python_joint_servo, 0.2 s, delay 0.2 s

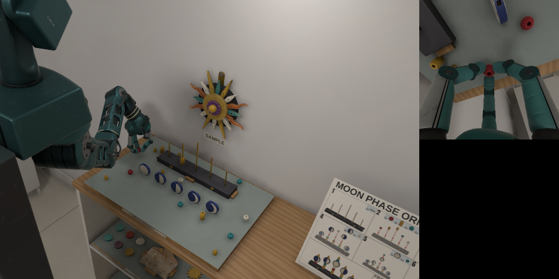R joints -31 43 68 -42 -106 -104, 558 203 79, 0 0 -100, -51 86 0, 14, tips 0 -15 152, 14 8 151, -13 8 151. Torso joints 663. Base. Camera -302 -552 952, 72 37 -58, 50 -86 8
arm.servo_j([-0.538, 0.743, 1.190, -0.732, -1.845, -1.808])
arm.gripper.move(0.014)
arm.move_thumb(0.000, -0.015, 0.152)
arm.move_index(0.014, 0.008, 0.151)
arm.move_middle(-0.013, 0.008, 0.151)
torso.move(0.663)
base.move(0.000, 0.000, 0.000)

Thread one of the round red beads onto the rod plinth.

arm.servo_j([-0.389, 0.813, 1.233, -0.719, -1.840, -1.991])
arm.gripper.move(0.000)
arm.move_thumb(0.000, -0.003, 0.146)
arm.move_index(0.000, 0.000, 0.144)
arm.move_middle(0.000, 0.000, 0.144)
